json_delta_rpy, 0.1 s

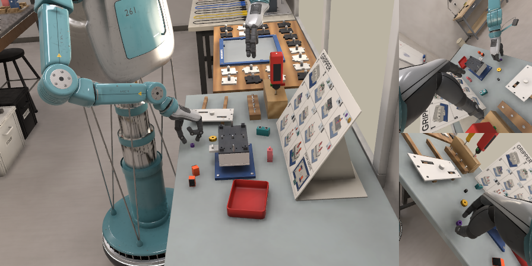R 355 -96 830, 0 0 -100, 67 74 0, 16, tips 16 25 124, 15 68 125, 6 43 75. L 462 146 1077, 0 0 -100, -34 94 0, 96, tips 15 12 123, 21 -106 124, 4 -106 125. Base. Camera 1156 -1082 1599, -53 68 -51, 82 57 -9

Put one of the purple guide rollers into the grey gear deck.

{"right": {"position": {"x": 1.2, "y": -0.6, "z": -5.6}, "grip": 0.17}}
